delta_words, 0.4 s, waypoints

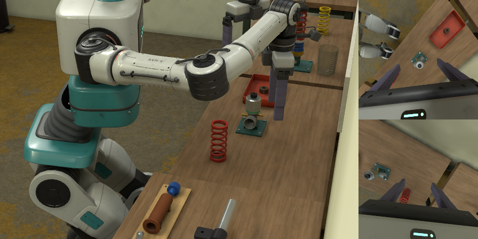R 256 732 1389, 0 100 0, 0 0 -100, 90. L 202 700 1664, 0 100 0, 83 0 56, 128. Base. Camera 932, 0 49 87, 100 0 0

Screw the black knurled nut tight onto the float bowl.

done
